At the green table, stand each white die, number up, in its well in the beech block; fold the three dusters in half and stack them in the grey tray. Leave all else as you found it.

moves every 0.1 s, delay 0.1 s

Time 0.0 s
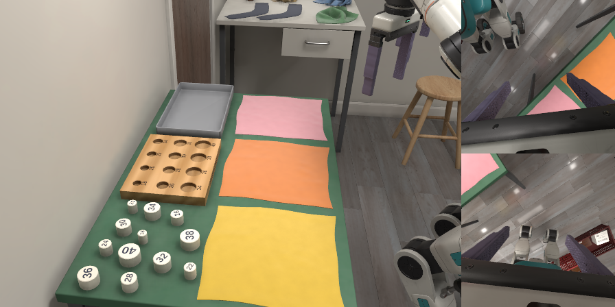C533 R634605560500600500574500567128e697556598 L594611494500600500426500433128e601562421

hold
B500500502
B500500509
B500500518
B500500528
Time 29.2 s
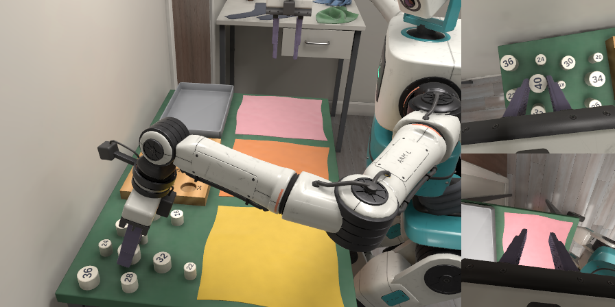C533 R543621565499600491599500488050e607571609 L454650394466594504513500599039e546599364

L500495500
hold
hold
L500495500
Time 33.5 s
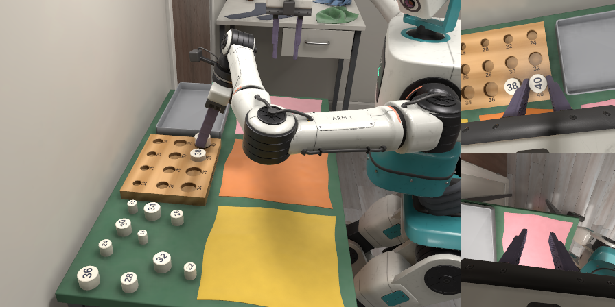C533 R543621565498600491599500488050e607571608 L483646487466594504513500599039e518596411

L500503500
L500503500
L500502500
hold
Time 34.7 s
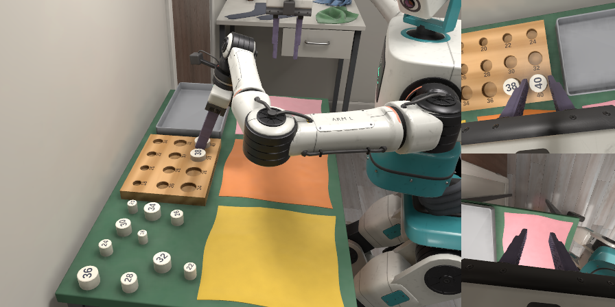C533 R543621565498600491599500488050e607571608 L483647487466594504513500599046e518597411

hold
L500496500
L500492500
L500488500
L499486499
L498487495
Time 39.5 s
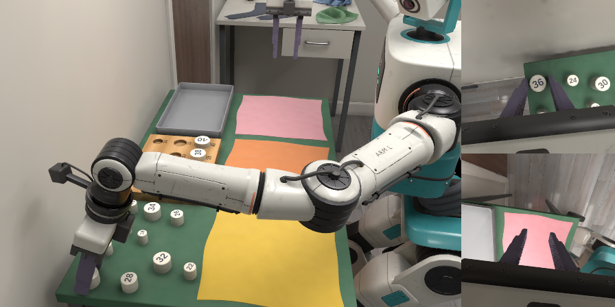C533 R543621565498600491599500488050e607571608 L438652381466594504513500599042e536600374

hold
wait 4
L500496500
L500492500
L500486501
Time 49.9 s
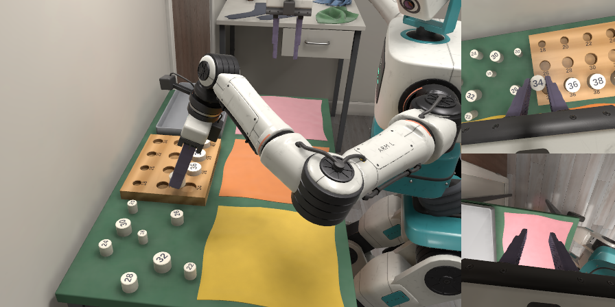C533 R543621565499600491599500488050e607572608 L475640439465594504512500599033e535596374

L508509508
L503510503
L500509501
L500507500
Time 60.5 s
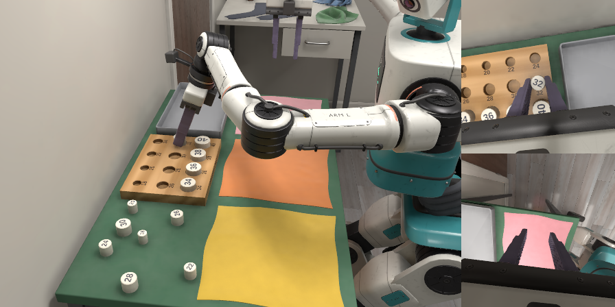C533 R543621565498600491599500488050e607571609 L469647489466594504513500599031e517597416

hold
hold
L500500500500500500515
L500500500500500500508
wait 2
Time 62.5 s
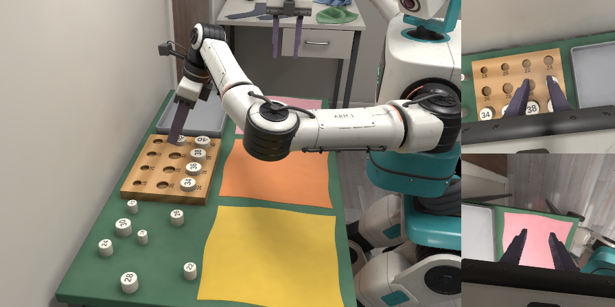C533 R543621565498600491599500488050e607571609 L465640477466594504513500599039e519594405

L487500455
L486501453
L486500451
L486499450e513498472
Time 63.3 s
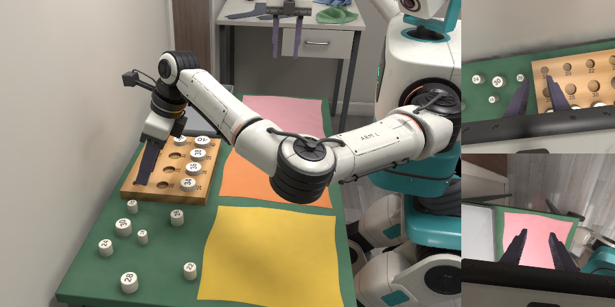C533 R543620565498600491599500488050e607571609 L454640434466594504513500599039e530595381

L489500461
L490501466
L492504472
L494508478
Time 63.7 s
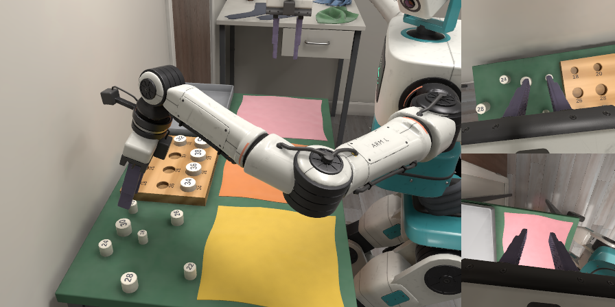C533 R543621565498600491599500488050e607571609 L449640418466594505513500599039e534596376

L496511487
L498513494
L499514498
L500515499
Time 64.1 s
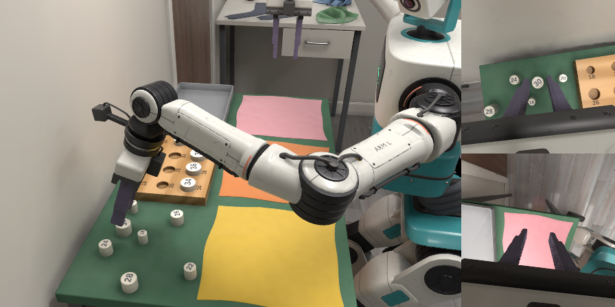C533 R543621565498600491599500488050e607571609 L447645413466594504513500599039e535598375

L500514500
L500512500
L500509501
L500506501
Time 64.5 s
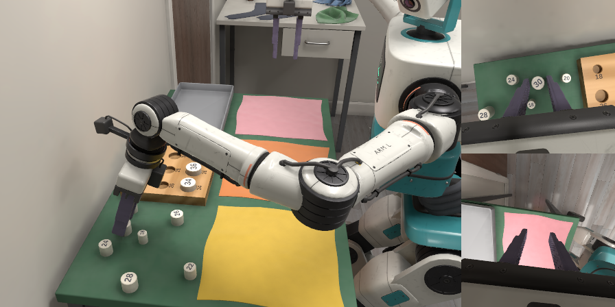C533 R543621565498600491599500488050e607571609 L447651413466594504513500599039e535599374

hold
hold
hold
L500500500500500500485
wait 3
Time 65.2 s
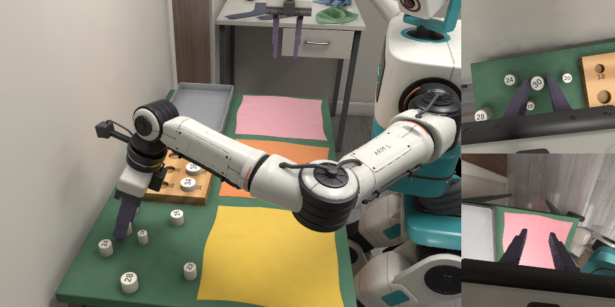C533 R543621565498600491599500488050e607571609 L447652413466594504513500599039e535600374

hold
hold
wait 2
L500496500
L500492500
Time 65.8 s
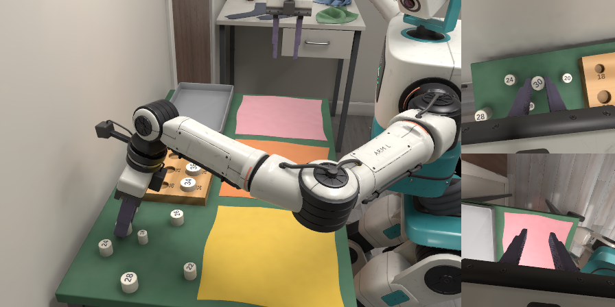C533 R543621565499600491599500488050e607571609 L447651413466594504513500599029e535599374

L500487500
L500483500
L501481502
L502482505
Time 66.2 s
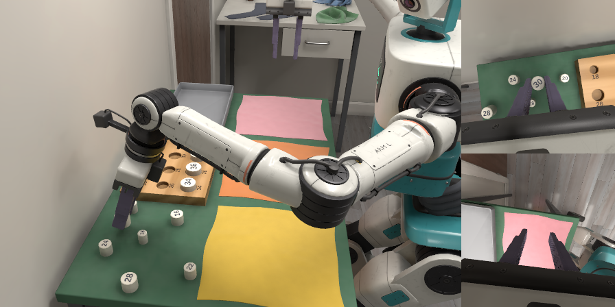C533 R543621565499600491599500488050e607571609 L448645413466594504513500599029e535597375

L503486512
L506491519
L509495526
L510498532
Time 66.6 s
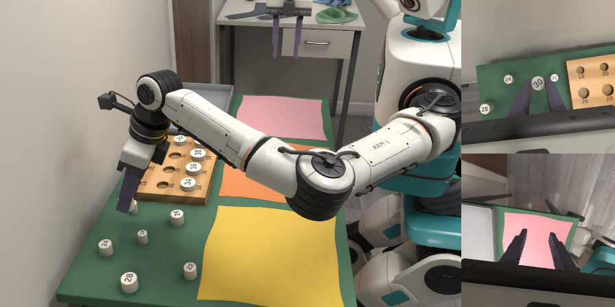C533 R543621565499600491599500488050e607571609 L450640421466594504513500599029e533596377

Re500501500 L511500537e492496511
L513501541
L514500543
L515500544
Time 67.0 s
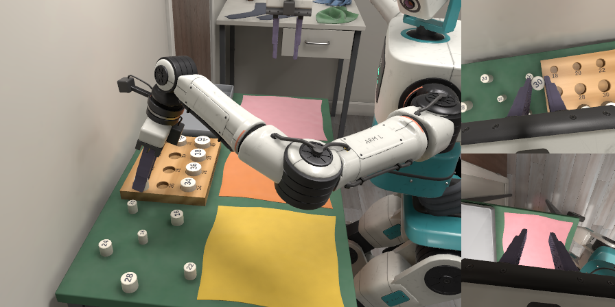C533 R543621565499600491599500488050e607572609 L456640439466594504513500599029e529595383

L515501545
L515501544
L514500542
L512500539
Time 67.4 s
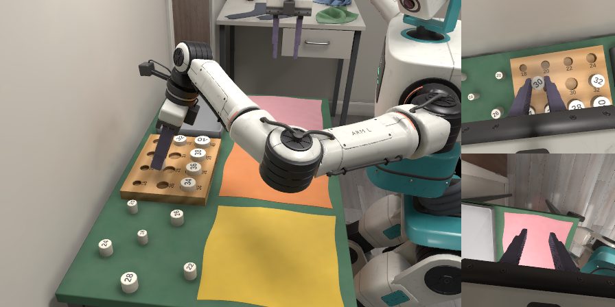C533 R543621565499600491599500488050e607571609 L462640458466594504512500599029e523595393

L511500535
L509500530
L507502523
L506506516
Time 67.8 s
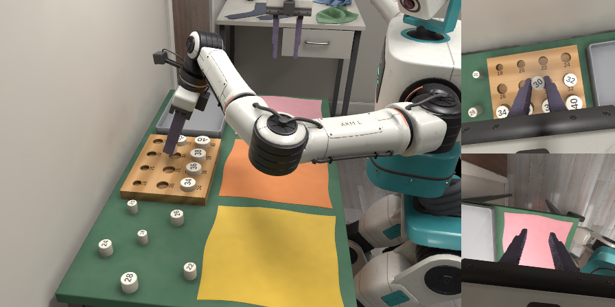C533 R543621565499600491599500488050e607571609 L466640471466594504512500599029e520594402

L503509508
L501510503
L500509501
L500507500
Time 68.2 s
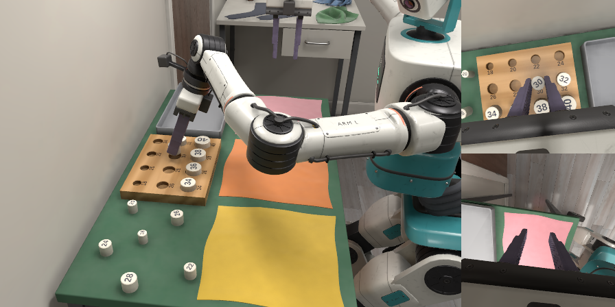C533 R543621565498600491599500488050e607572609 L467645474466594504513500599029e520596404

hold
hold
hold
L500501500
hold
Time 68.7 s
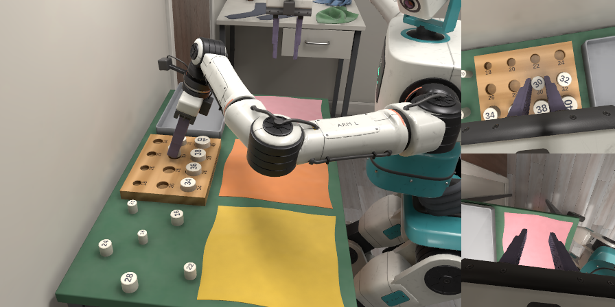C533 R543621565498600491599500488050e607572609 L467646474466594504513500599029e520597403

L500503500
L500504500
L500503500
L500502500
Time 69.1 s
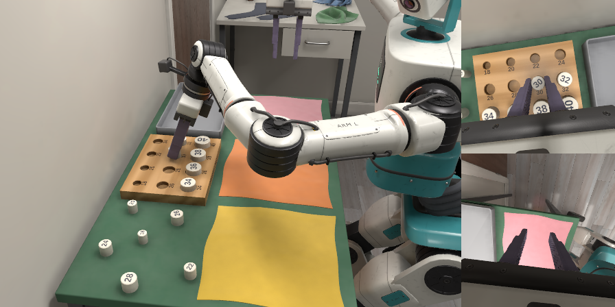C533 R543621565499600491599500488050e607572609 L467647474466594504513500599029e520597403

L500502500
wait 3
L500500500500500500514
L500500500500500500508
hold
hold
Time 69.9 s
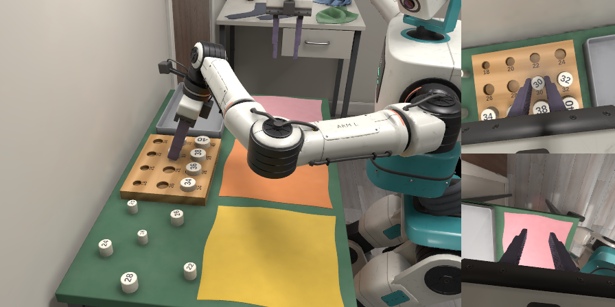C533 R543621565498600491599500488050e607572609 L467648474466594504513500599029e520597403

hold
hold
hold
hold
L500496500
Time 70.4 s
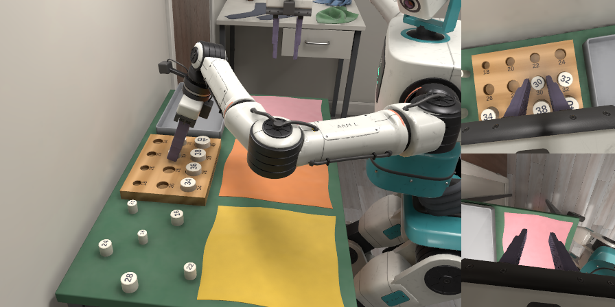C533 R543621565498600491599500488050e607572609 L467648474466594504513500599037e520597403

L500491500
L500487499
L500486498
L499487493
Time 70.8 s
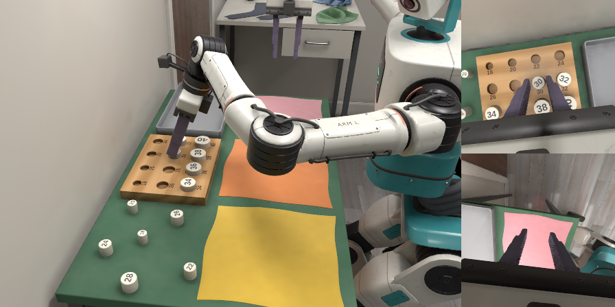C533 R543621565498600491599500488050e607572609 L467643473466594504513500599037e520595403

L498490487
L498494479
L497498473
L496500467
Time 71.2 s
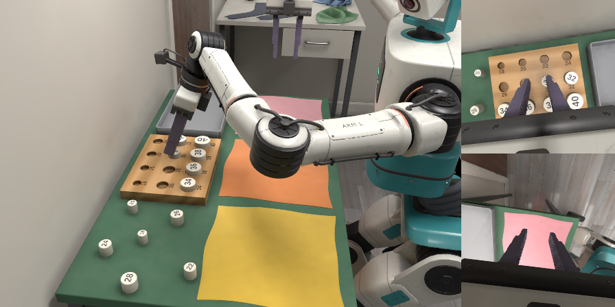C533 R543621565498600491599500488050e607572609 L466639465466594504513500599037e522595397

L496501462e512499472
L496500457
L495500454
L495501451
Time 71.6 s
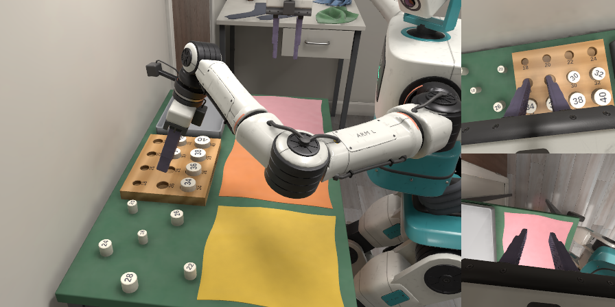C533 R543621565498600491599500488050e607571609 L464640446466594504513500599037e529595383

L495500449
L494500447
L494500446
L494500447
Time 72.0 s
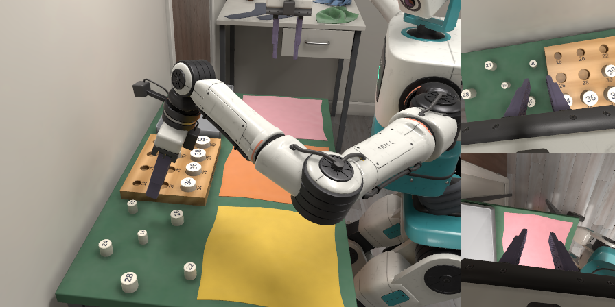C533 R543621565498600491599500488050e607571609 L462640423466594504513500599037e538596371

L494499448
L495500449
L495500451
L495500455
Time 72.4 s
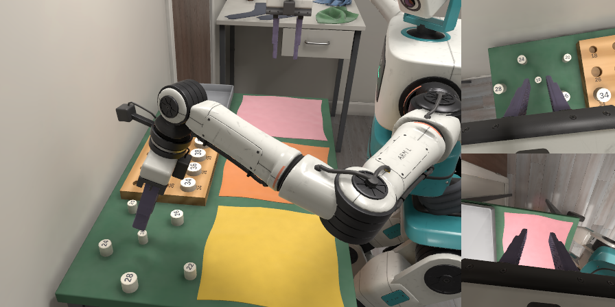C533 R543621565498600491599500488050e607571609 L459640400466594505513500599037e546596364

L495500459
L496500463
L497501468
L497504475
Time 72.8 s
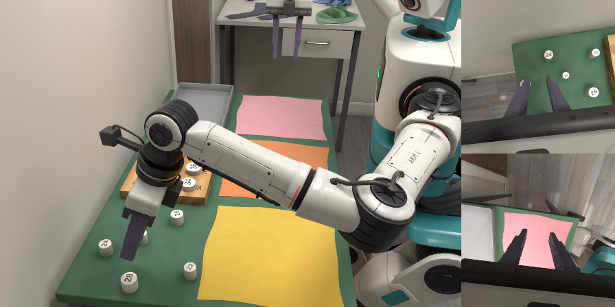C533 R543621565498600491599500488050e607571609 L458640384466594505513500599037e550597361

L498507481
L499511488
L499513494
L500514498
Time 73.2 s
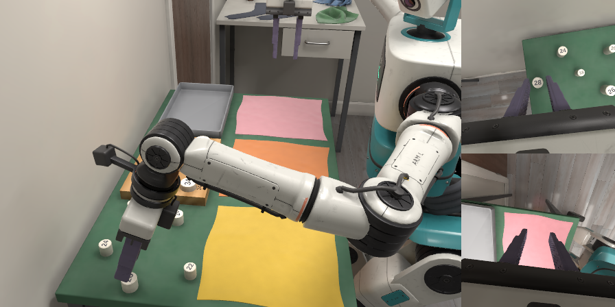C533 R543621565498600491599500488050e607571609 L457644378466594504513500599037e551597360

L500515500
L500514500
L500512500
L500509500
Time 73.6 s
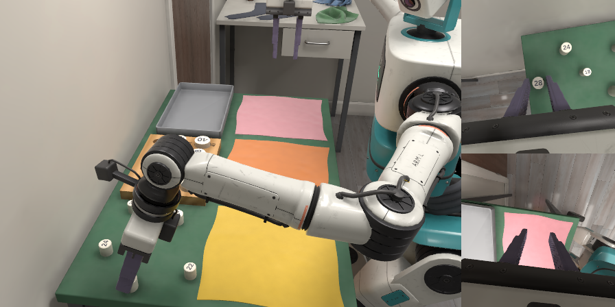C533 R543621565498600491599500488050e607571609 L457650378466594504513500599037e552598359

L500506500
hold
L500501500
hold
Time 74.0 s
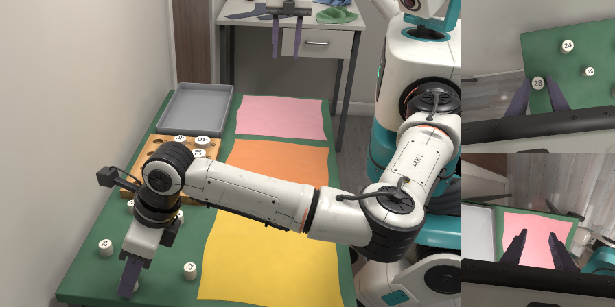C533 R543621565499600491599500488050e607571609 L457652378466594504513500599037e553599359

hold
L500500500500500500485
hold
hold
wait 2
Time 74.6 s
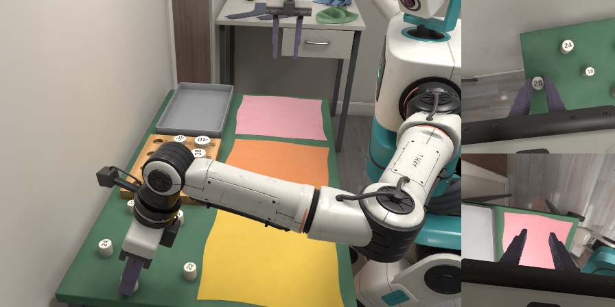C533 R543621565499600491599500488050e607571609 L457652378466594504513500599027e553599359

hold
L500496501
L500492501
L500487500
L500483500
L500481502
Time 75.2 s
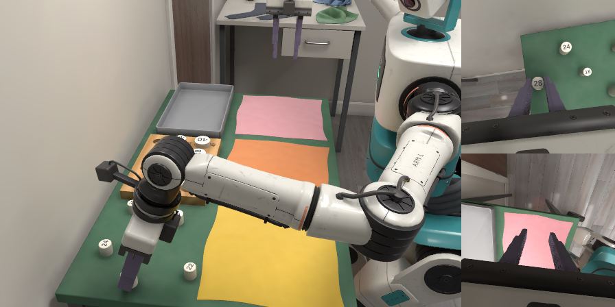C533 R543621565499600491599500488050e607571609 L457648378466594504513500599027e552598359

L500482505
L501486510
L502490517
L502495524
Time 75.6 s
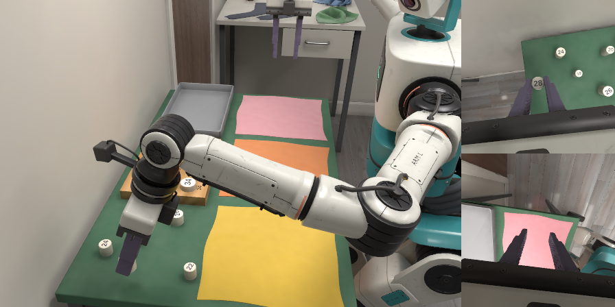C533 R543621565499600491599500488050e607571609 L457641381466594504513500599027e550597361

Re500500499 L503499530e495496504
L504500536
L504499540
L505501543
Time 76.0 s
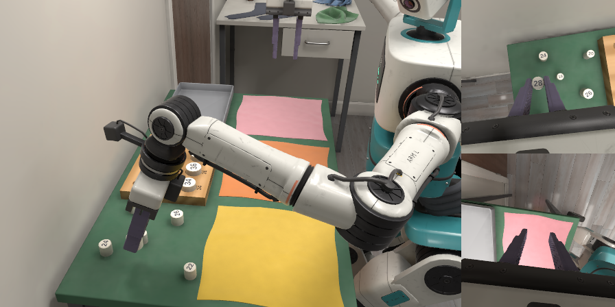C533 R543621565498600491599500488050e607571608 L459640396466594504512501599027e547596363

L505501546
L505500548
L505500549
L505501549
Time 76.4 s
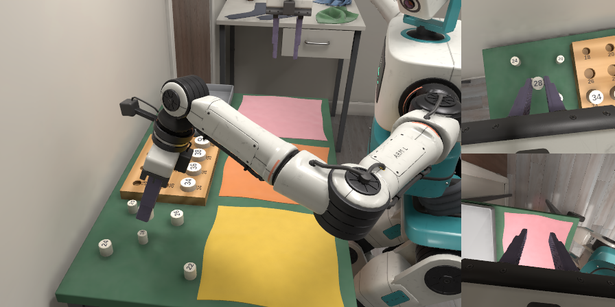C533 R543620565498600491599500488050e607571608 L461640416466594504512501599027e539596370

L505500549
L505500547
L504500545
L504500541e485495522
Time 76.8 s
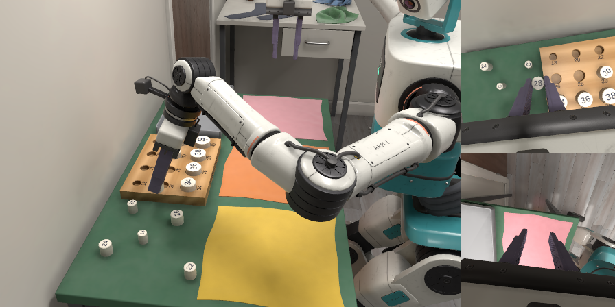C533 R543621565499600491599500488050e607571608 L463640437466594504512500599027e531596380

L504500537
L504500533
L503501528
L502503521
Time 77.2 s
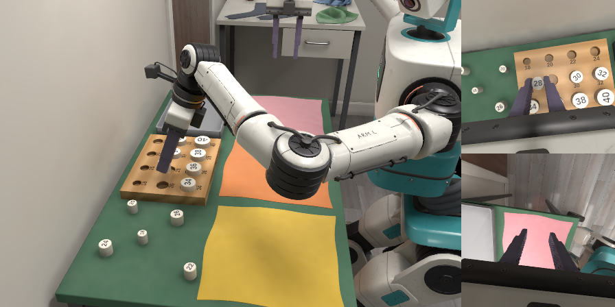C533 R543621565499600491599500488050e607571609 L465640453466594504513500599027e525595389

L501505515
L501508508
L500510503
L500509500
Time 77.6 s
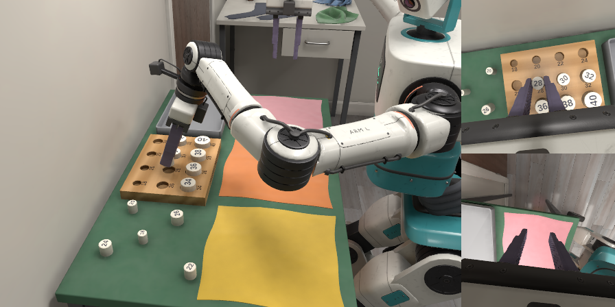C533 R543621565499600491599500488050e607571609 L465643459466594504513500599027e524596392

L500507500
hold
L500501500
hold
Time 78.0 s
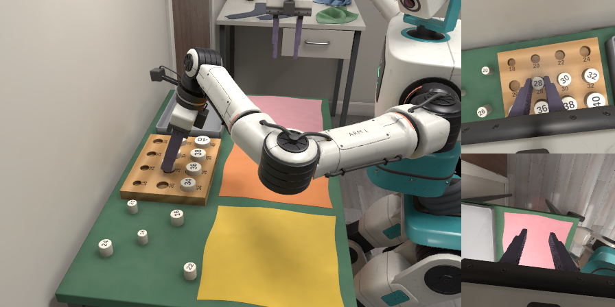C533 R543621565498600491599500488050e607571609 L465645459466594504513500599027e524597392

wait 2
L500501500
L500503500
L500504500
L500503499
L500503499
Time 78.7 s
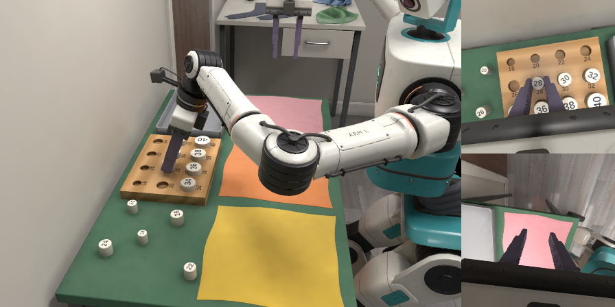C533 R543621565499600491599500488050e607571609 L465647459466594504513500599027e524597391

L500502500
hold
hold
L500500500500500500514
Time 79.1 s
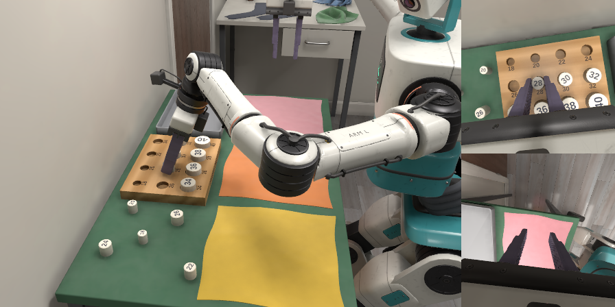C533 R543621565498600491599500488050e607571609 L465647459466594504513500599027e524597391

L500500500500500500508
hold
hold
hold
hold
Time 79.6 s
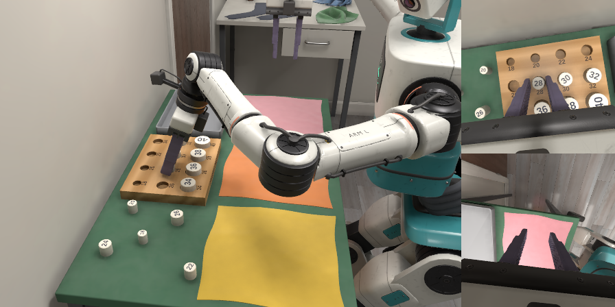C533 R543621565498600491599500488050e607571609 L465647459466594504513500599035e524597391

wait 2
L500496500
L500492500
L500488499
L501485496
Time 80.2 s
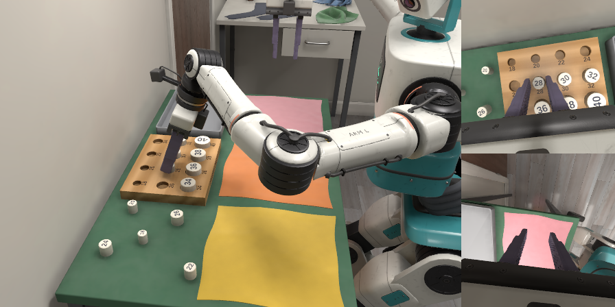C533 R543621565499600491599500488050e607571609 L465644458466594504513500599035e524596392

L503486485
L506490473
L508495462
L510499455
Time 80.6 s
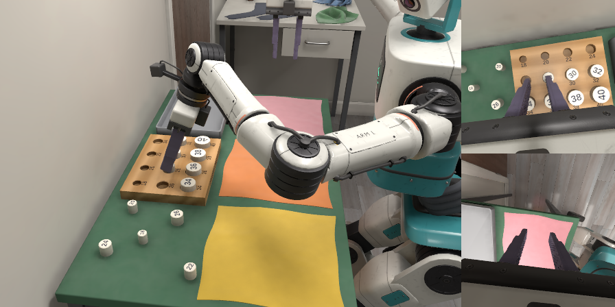C533 R543621565499600491599500488050e607571609 L467640448466594504513500599035e529595383

L511501451
L511501451
L510504456
L508508464
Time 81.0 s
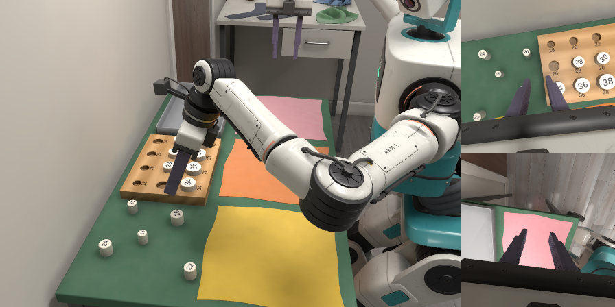C533 R543621565498600491599500488050e607571609 L472640427466594504513500599035e541597368

L505511477
L503513488
L501515496
L500515499
